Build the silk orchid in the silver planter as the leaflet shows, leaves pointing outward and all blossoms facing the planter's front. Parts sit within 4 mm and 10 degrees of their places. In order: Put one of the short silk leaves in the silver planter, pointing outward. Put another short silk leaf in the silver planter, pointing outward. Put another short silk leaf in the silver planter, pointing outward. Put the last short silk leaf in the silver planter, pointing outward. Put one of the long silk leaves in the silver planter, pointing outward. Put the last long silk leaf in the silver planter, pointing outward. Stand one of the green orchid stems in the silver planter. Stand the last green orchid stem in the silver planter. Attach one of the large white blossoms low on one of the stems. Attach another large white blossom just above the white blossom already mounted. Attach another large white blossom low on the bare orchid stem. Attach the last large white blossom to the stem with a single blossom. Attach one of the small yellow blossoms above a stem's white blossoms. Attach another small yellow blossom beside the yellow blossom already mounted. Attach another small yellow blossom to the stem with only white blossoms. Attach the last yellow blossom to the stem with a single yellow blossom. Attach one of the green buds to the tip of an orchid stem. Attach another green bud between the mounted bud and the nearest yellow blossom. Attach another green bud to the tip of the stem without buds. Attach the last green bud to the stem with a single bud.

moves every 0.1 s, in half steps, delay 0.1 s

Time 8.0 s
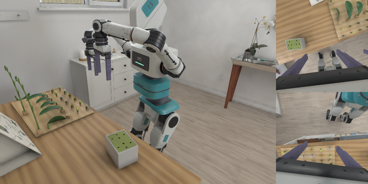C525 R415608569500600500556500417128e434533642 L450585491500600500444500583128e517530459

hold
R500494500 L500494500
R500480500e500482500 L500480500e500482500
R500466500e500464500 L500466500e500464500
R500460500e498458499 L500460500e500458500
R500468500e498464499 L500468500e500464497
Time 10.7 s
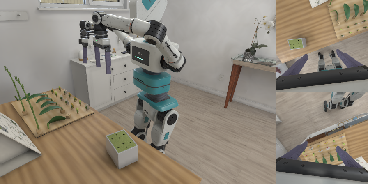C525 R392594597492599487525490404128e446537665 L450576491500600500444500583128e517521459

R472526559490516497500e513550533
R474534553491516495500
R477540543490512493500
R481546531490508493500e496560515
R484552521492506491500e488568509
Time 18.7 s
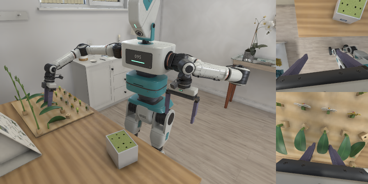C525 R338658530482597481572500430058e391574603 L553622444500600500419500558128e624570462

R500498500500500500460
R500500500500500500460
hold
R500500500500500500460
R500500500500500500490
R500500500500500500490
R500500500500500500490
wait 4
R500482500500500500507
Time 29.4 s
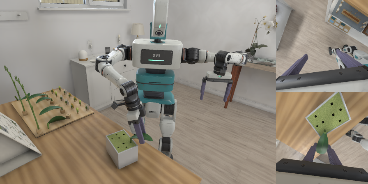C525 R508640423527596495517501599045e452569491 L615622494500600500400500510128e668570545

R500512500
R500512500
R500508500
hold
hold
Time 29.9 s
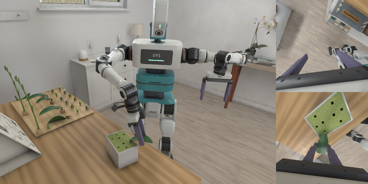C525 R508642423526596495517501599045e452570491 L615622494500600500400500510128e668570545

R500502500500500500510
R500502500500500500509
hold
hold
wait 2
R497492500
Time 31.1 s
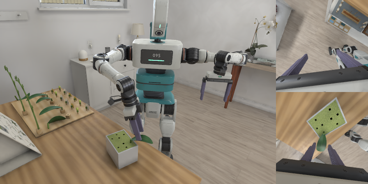C525 R501633425526596497515499599054e445564493 L615622494500600500400500510128e668570545

R399480553506482505500
R385490561510480507500
R383496564510480507473
R382502565510480507500
R380504564510482507500
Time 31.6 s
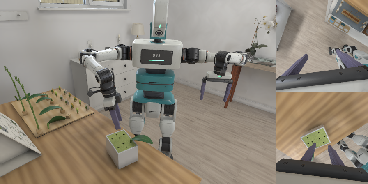C525 R471630441520598507498494600054e424562504 L615622494500600500400500510128e668570545

R380506564508482506500
R380508564507482508500
R380510564507484508500
R380512564507484508500
R380512564507484508500
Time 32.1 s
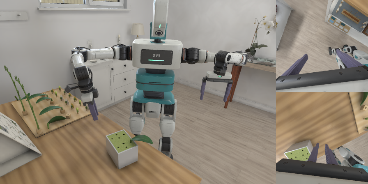C525 R438632458512598515482488598027e408563521 L615622494500600500400500510128e668570545

R383512564505484509500
R381514562505484509500
R381518562505482509500
R381520562505482509500e476502554
R383522564505482509500e480500553
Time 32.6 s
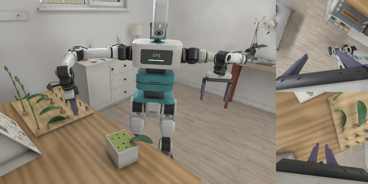C525 R405636475502598520468482593027e399565537 L615622494500600500400500510128e668570545

R384524562504482511500
R387528562504482511500
R394534559504482511500
R408538550503482510500
R432540539502488507500
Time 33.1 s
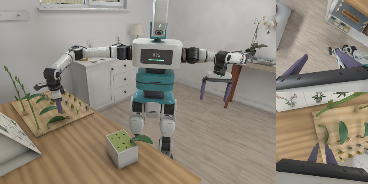C525 R375645491490597523455475586027e395567549 L615622494500600500400500510128e668570545

R456536527501494506500
R478526516500496503500
R492516507
hold
hold
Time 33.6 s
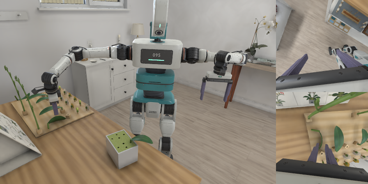C525 R369651496487596523452474584027e395569551 L615622494500600500400500510128e668569545

hold
R502516501499500502500
R501534506
R497548510
R494552511
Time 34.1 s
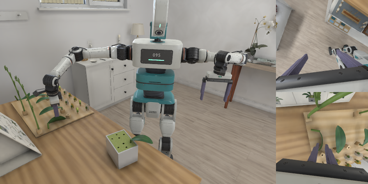C525 R369657497487596523452474584027e395570551 L615622494500600500400500510128e668569545

R495544509
R497528508
R498512503
R499504502
hold
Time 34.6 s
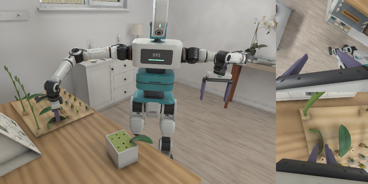C525 R368664498487596523452474584027e395572550 L615622494500600500400500510128e668569545

R500500500500500500473
hold
hold
hold
hold
hold
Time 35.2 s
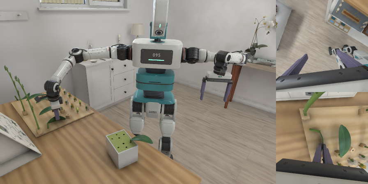C525 R368664498487596523452474584007e395572551 L615622494500600500400500510128e668569545

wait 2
R500482500
R503464500500502500500
R517454498502510497500
R535454494507522490500
R561460489510538480500
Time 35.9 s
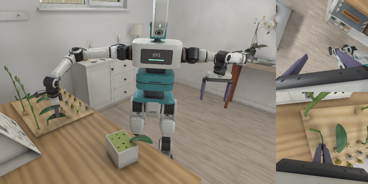C525 R372655498492596525459474587007e395570551 L615622494500600500400500510128e668569545

R585468482511554473500e509494456
R605474472510564467500e509494456
R616478463508570463500
R619482458504570462500
R614486454498568463500
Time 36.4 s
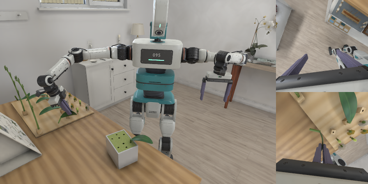C525 R400648489536590524506472596007e397570543 L615622494500600500400500510128e668569545

R598490454494560468500
R582492459492548474500
R562496469492530484500
R543498480496514492500
R521498489
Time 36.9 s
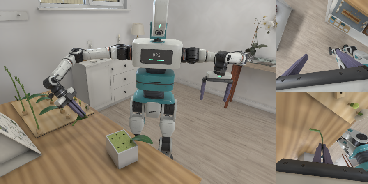C525 R420646480558581503535471589007e395571549 L615622494500600500400500510128e668569545

hold
R500502500
hold
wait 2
R499500502
hold
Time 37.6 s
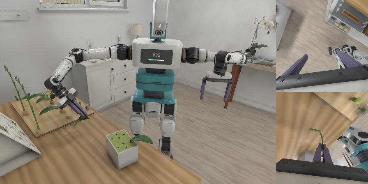C525 R421646480559581503535471589007e395572549 L615622494500600500400500510128e668569545

hold
hold
B504500504
B516500518
B532501536
R502504494 B545502551
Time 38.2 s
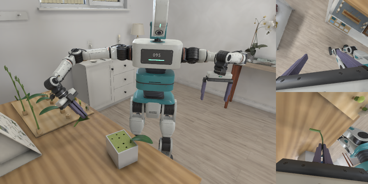C525 R424646472559581504532472590007e396572535 L617621494500600499400500506128e669569546

B552503559
R502500497 L502500501 B552503559
B545502551
B532501537
R496498505 L499500502 B515500518
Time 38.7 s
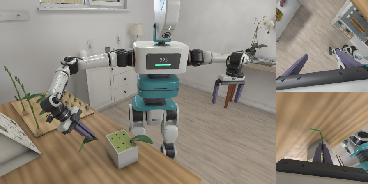C525 R447647425556581517513471595007e406572483 L632622486500600500401500486128e671570549

hold
R495498506 L498498503
hold
hold
hold
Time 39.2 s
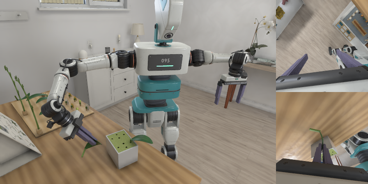C525 R449647422556581517512472595007e406572483 L633622486500600500401500484128e671569548

hold
R510488490506506499500
R522476481512512497500
R530470478525522494500
R533466477537534488500
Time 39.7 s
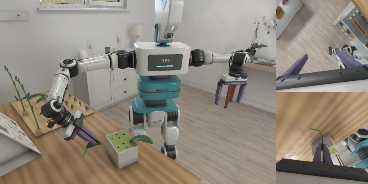C525 R452643420558579519517465592007e409572478 L633622485500600500401500484128e671569548

R535462474547544481500
R540460471552550475500
R544460469550552468500
R546462467546554463500
R543466467543554457500
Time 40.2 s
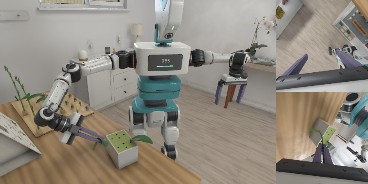C525 R463633412583553519537424553007e414576471 L633622485500600500401500484128e671569548

R540472468540554455500
R536480470534550453500
R528488474526546457500
R519498479518536463500
R513508487512528471500
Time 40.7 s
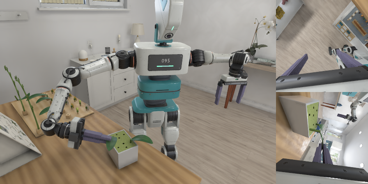C525 R473627404598513488514402511007e410583479 L633622485500600500401500484128e671569548

R509512492505516484500
R502512497502508494500
R501508498
R502504501500500500500
hold
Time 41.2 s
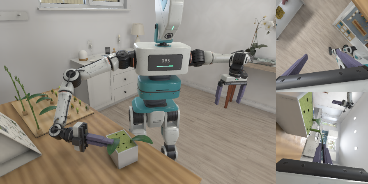C525 R474630402597503477504400505007e410585480 L633622485500600500401500484128e671569548

hold
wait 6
R498500499
R497502498499502502500
R497506498
R498508499500502503500
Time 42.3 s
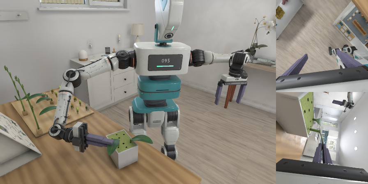C525 R474630402597504477505400506007e410586480 L633622485500600500401500484128e671569548

R500508500
R500510500
R500510500
R500508500
R500508500
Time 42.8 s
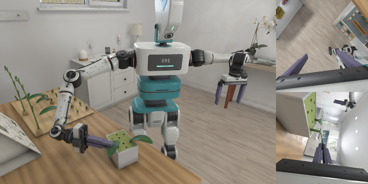C525 R474632402597504476506400506007e410586480 L633622485500600500401500484128e671569548

R500510500
R500512500
R500512500
R500512500
R500510500
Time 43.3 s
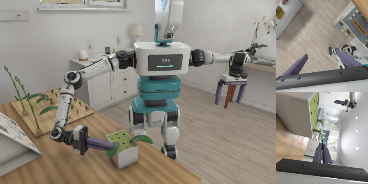C525 R474636402597505476506400506007e411588479 L633622485500600500401500484128e671569548

R500510500
R500512500
R500510500
hold
hold
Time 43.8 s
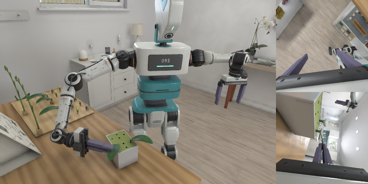C525 R474638402597504476506400506007e412590478 L633622485500600500401500484128e671569548

R500500500500500500510
hold
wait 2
R497500500
R481500505
R464500508
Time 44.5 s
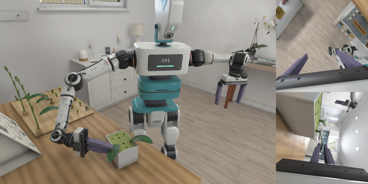C525 R472638403597504476506400506017e412590478 L633622485500600500401500484128e671569548

R454492507500498507500
R457482507499496514540
R464468505500494523540
R472454501501494531540
R475440496500492536540
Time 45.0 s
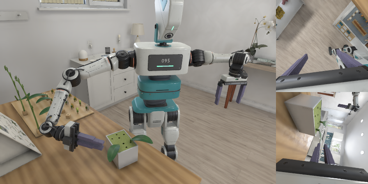C525 R462631404596521480522403506018e407581483 L633622485500600500401500484128e671569548

R479434494499492534540
R479432494499492534500
R479434494500494530500
R485444493500496520500
R489458494498496509500
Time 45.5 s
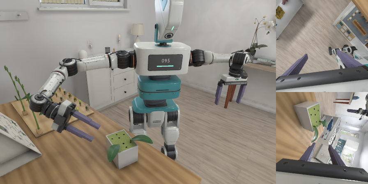C525 R456614402587547485549413509058e404571487 L633622485500600500401500484128e671569548

R495478496
R498494499500500500500
hold
hold
B499500499
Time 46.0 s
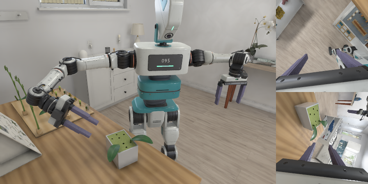C525 R455611402587548485550414510058e405570486 L633622485500600500401500484128e671569548

R500500500 B499500494
B500500484
B500500472
B500500461
R499500502 L498500499 B500500452
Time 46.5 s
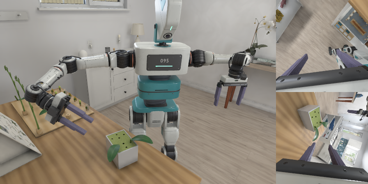C525 R445611409585548479550414506058e401570497 L628622478500600500400500492128e671569538

R498500503 L498500499 B500500443
B499500436
B499500430
B499500426
L498500499 B499500423
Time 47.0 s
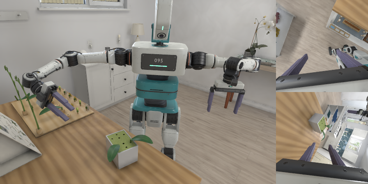C525 R415611435577548458550414493058e394570532 L610622456500600500401500517128e666569503

R500500500 B499500422
B500500424
B500500427
B499500432
B499500438
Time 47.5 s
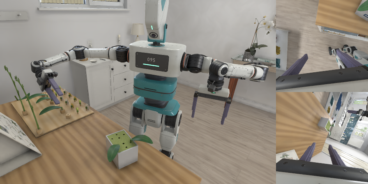C525 R390611473562548438546414479058e397570571 L583622438500600500410500544128e650569467

L502500501 B500500446
B500500455
R500500497 B500500465
L502500501 B500500475
R501500498 B500500487
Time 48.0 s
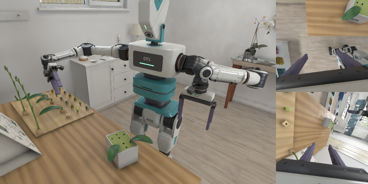C525 R381611497552548429542414472058e404570592 L566622432500600500418500558128e637569450

R501500496 L503500500
hold
hold
hold
R486506512
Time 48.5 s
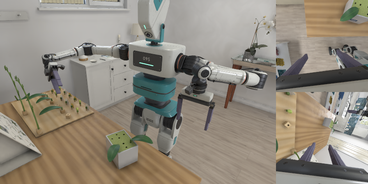C525 R381611497551548429542414472058e404570593 L566622432500600500419500558128e637569450

R469512527503500502500
R450522542507502508500
R434530556512502517500
R419540569522504527500
R407544578529506535500
